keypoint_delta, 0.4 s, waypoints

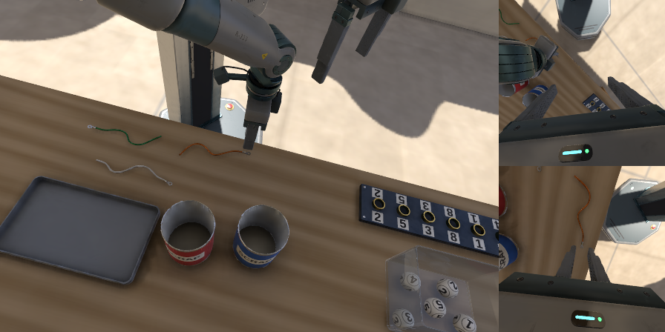R 81 594 442, -1 100 0, 12 0 99, 30. L 229 355 467, 0 100 0, 75 0 66, 128. Camera 662, 12 85 52, 99 -13 0

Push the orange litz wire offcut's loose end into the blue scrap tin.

R502553501503500500501500500 L500500500499500500500499500
